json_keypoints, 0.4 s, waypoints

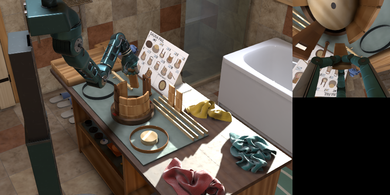R 440 337 1057, 16 32 -93, -53 83 19, 10, tips 0 -11 149, 9 5 149, -16 9 152. Base. Camera -20 -1516 2184, 23 79 -56, 96 -29 -1
{"arm": {"points": [420.9, 298.5, 1169.5, 447.4, 324.5, 1054.4, 431.6, 349.3, 1060.2], "thumb": [0.0, -11.0, 149.0], "index": [9.0, 5.2, 149.3], "middle": [-16.1, 9.3, 151.9]}, "base": [0.0, 0.0, 0.000]}

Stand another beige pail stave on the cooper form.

{"arm": {"points": [430.3, 322.4, 1160.8, 440.2, 327.3, 1040.9, 426.1, 341.4, 1041.9], "thumb": [0.0, -7.6, 147.3], "index": [1.6, 0.8, 145.0], "middle": [-3.3, 1.4, 145.3]}}
